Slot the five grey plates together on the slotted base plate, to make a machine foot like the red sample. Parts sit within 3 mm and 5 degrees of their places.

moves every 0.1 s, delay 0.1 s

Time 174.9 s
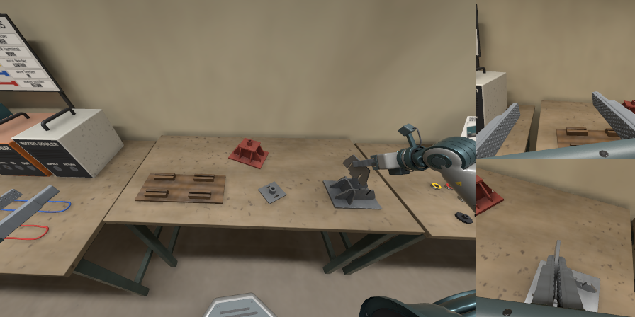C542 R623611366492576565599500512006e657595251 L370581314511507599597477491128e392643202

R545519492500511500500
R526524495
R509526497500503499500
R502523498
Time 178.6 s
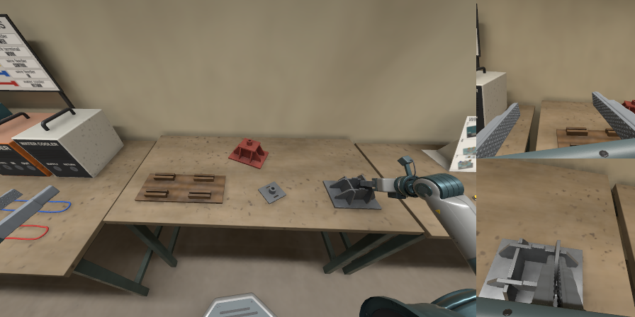C542 R640639364502576565600500497006e647613239 L370581314511507599597477491128e392643202

hold
R499500498
hold
hold
R499501499e502497500
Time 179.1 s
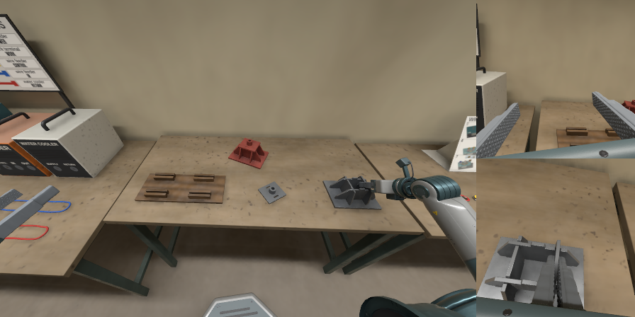C542 R640641364502576565600500497006e646613239 L370581314511507599597477491128e392643202

R499503499
R499503498
hold
hold
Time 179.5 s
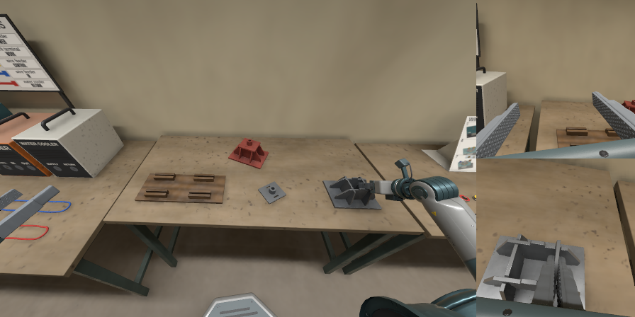C542 R640642364502576565600500497006e647613239 L370581314511507599597477491128e392643202

R499499499500500500514
R499499499500500500504
hold
R498500499
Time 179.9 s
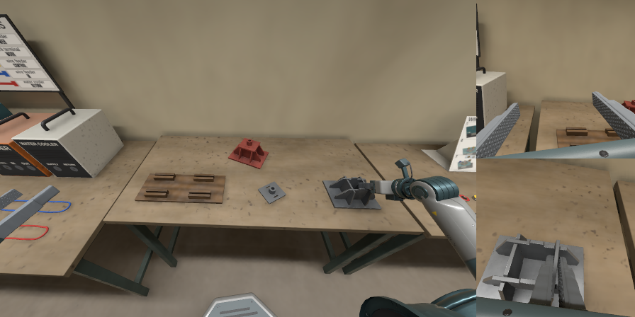C542 R640642364502576565600500497010e647613239 L370581314511507599597478491128e392643203

hold
hold
hold
R500488499
R499475499500500500503
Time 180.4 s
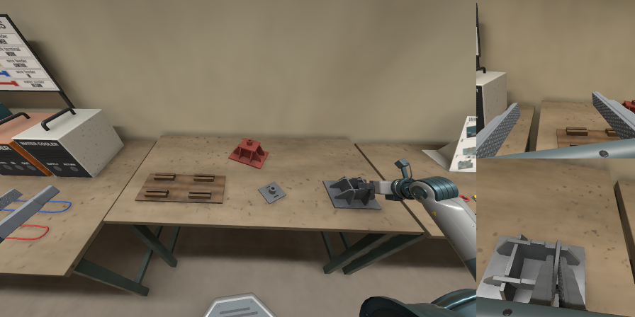C542 R640642364502576565600500497009e647613239 L370581314511507599597477491128e392643203

R497456500
R491446500500498500511
R475446501501493501500
R456456502502487501515
